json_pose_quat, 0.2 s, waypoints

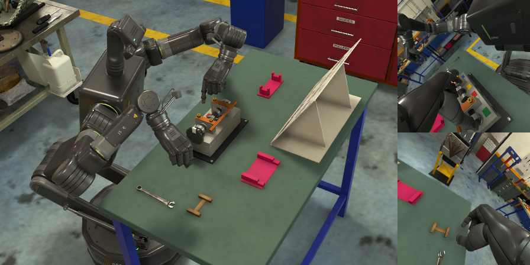R 424 -368 1052, 0 0 -100, 87 -49 0, 10, tips 15 29 125, 15 65 126, 6 44 74, -10 40 66, -21 39 59. L 434 37 1011, 0 0 -100, 50 87 0, 69, tips 15 10 123, 15 -105 124, 6 -44 74, -10 -40 65, -22 -39 59. Camera 797 -1372 2119, -22 71 -67, 97 23 -7
{"right": {"position": [0.424, -0.368, 1.052], "rotation": [0.001, -0.864, -0.504, 0.000], "gripper": 0.010, "thumb": [0.015, 0.029, 0.125], "index": [0.015, 0.065, 0.126], "middle": [0.006, 0.044, 0.074], "ring": [-0.010, 0.040, 0.066], "little": [-0.021, 0.039, 0.059]}, "left": {"position": [0.434, 0.037, 1.011], "rotation": [0.001, -0.260, -0.966, 0.002], "gripper": 0.069, "thumb": [0.015, 0.010, 0.123], "index": [0.015, -0.105, 0.124], "middle": [0.006, -0.044, 0.074], "ring": [-0.010, -0.040, 0.065], "little": [-0.022, -0.039, 0.059]}}

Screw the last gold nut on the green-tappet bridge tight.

{"right": {"thumb": [0.015, 0.028, 0.124], "index": [0.015, 0.065, 0.125], "ring": [-0.010, 0.040, 0.065], "little": [-0.021, 0.040, 0.059]}, "left": {"gripper": 0.072, "thumb": [0.015, 0.012, 0.123], "index": [0.015, -0.106, 0.123], "ring": [-0.010, -0.040, 0.066], "little": [-0.021, -0.039, 0.059]}}
